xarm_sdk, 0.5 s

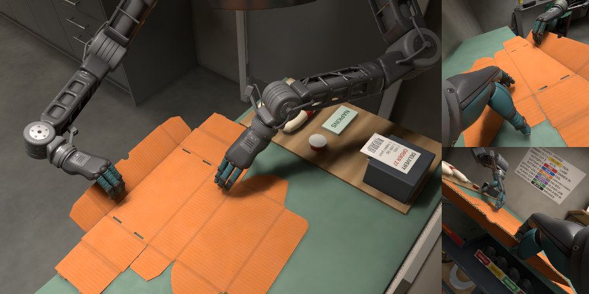R 512 -402 850, 22 43 -88, 37 80 48, 0, tips 16 39 123, 21 53 125, 4 51 124, -12 48 121. L 458 -109 855, -23 -21 -95, -77 63 5, 96, tips 15 13 123, 21 -106 124, 4 -107 125, -12 -107 122. Base. Camera 1075 -77 1608, -67 -6 -74, 0 100 -8
right.set_servo_cartesian([511.6, -402.4, 849.8, 151.4, 1.2, 154.7])
right.set_gripper_position(0)
right.move_thumb(16.0, 39.1, 123.4)
right.move_index(21.1, 53.0, 125.0)
right.move_middle(3.8, 51.2, 123.9)
right.move_ring(-11.8, 47.5, 120.7)
left.set_servo_cartesian([458.1, -109.2, 855.0, 177.1, -18.3, -128.4])
left.set_gripper_position(850)
left.move_thumb(14.9, 12.6, 122.9)
left.move_index(20.8, -105.9, 124.1)
left.move_middle(3.7, -106.7, 125.2)
left.move_ring(-12.5, -106.6, 121.8)
base.move(0.0, 0.0, 0.0)

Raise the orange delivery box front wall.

right.set_servo_cartesian([518.7, -381.9, 891.0, 158.1, 0.4, 149.1])
right.move_thumb(16.6, 70.3, 107.4)
right.move_index(19.1, 33.9, 115.6)
right.move_middle(4.5, 44.1, 120.7)
right.move_ring(-11.7, 44.7, 119.6)
left.set_servo_cartesian([456.5, -104.7, 836.6, 177.1, -18.3, -128.4])
left.move_thumb(14.9, 11.9, 123.6)
left.move_index(20.7, -106.2, 124.4)
left.move_middle(3.8, -106.9, 125.3)
left.move_ring(-12.5, -106.5, 121.5)
base.move(0.1, 0.0, 0.0)
